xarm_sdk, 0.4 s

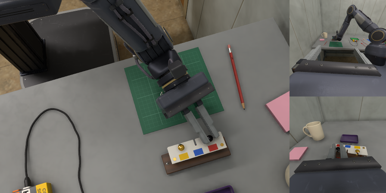R 435 -654 67, 34 -91 -25, -94 -35 -1, 13. L 369 48 254, 2 -100 -7, -100 -2 0, 110. Camera 312 -756 652, 1 34 -94, 98 -19 -6
right.set_servo_cartesian([434.8, -653.8, 66.8, -178.7, -75.2, -70.9])
right.set_gripper_position(99)
left.set_servo_cartesian([369.4, 48.4, 253.5, -176.6, -85.9, -92.3])
left.set_gripper_position(850)

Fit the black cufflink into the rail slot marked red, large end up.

right.set_servo_cartesian([435.5, -654.5, 65.1, -178.7, -75.3, -70.8])
right.set_gripper_position(215)
left.set_servo_cartesian([369.4, 48.6, 253.5, -175.8, -86.0, -93.2])
